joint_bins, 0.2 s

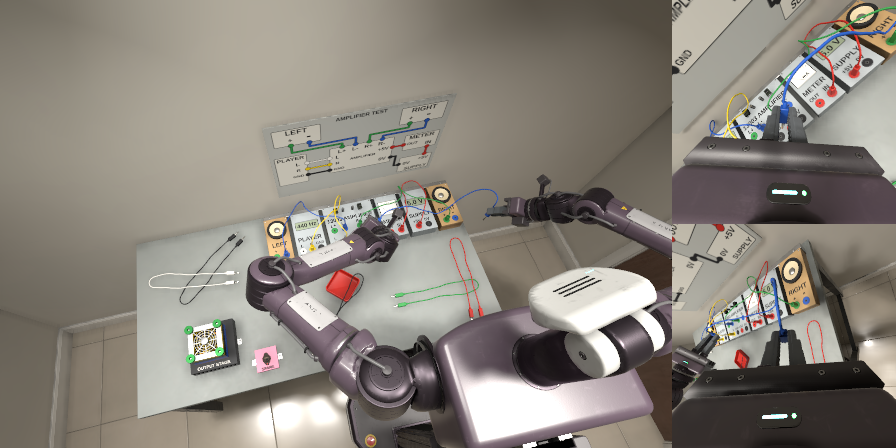R joints 72 82 -92 114 -35 0 -46, 498 -269 1043, 45 43 -78, -16 -83 -54, 11. L joints 77 40 -111 105 -21 -46 -99, 559 75 983, 69 -18 -70, -58 -71 -39, 11. Torso joints 872. Base. Camera 42 317 2067, 44 -9 -89, -19 -98 0

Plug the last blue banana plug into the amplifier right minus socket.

140 108 123 127 137 85 93 0 126 148 120 137 199 124 127 0 128 128 128 128
